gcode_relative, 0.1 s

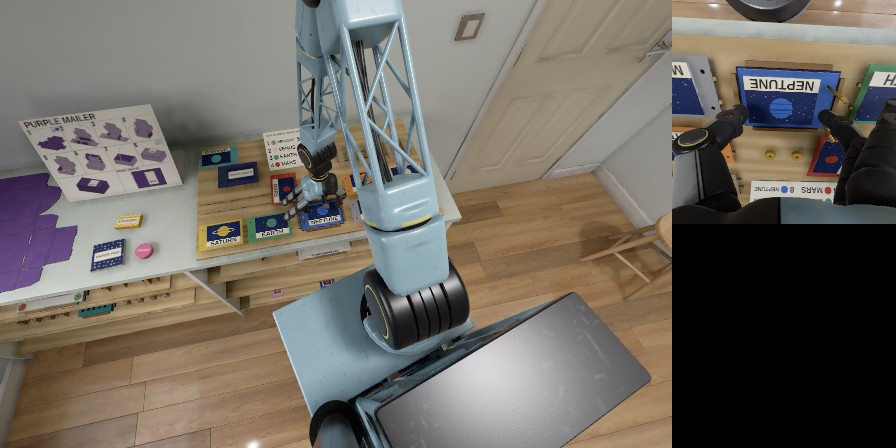R 523 -25 68, 0 0 -100, 26 97 0, 96, tips 0 -61 176, 30 125 157, 0 59 178, -30 125 157. Camera -1 174 940, 44 -21 -87, -44 -90 0

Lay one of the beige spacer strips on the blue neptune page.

G91 G1 X2.8 Y-8.0 Z10.5 A0.0 B0.0 C-2.0 S103.3
M100 (thumb) 0.0 -3.3 0.0
M100 (middle) 0.0 2.8 0.0
